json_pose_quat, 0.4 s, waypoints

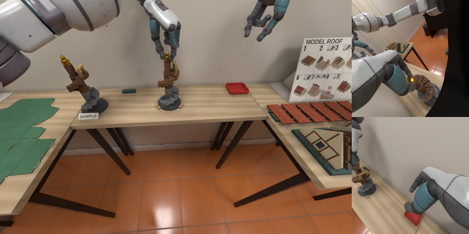R 789 -343 306, -10 27 -96, 94 34 0, 22, tips 21 28 153, 23 88 155, 9 54 93. L 760 -4 244, -1 -3 -100, 56 83 -3, 10, tips 22 -37 153, 23 -77 154, 9 -56 79. Base. Camera 257 -5 430, 68 -4 -73, -6 -100 0
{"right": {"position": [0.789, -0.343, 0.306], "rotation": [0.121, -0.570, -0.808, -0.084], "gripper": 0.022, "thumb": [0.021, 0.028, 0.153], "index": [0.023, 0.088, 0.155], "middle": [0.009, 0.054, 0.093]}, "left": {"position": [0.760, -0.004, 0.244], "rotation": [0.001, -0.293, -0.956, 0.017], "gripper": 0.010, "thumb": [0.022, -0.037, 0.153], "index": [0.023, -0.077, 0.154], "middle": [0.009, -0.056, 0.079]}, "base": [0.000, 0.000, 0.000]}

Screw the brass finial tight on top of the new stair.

{"right": {"position": [0.788, -0.343, 0.306], "thumb": [0.021, 0.029, 0.153], "index": [0.022, 0.088, 0.154]}, "left": {"rotation": [0.007, -0.284, -0.959, 0.013], "gripper": 0.008, "thumb": [0.022, -0.036, 0.153], "index": [0.023, -0.078, 0.154]}}
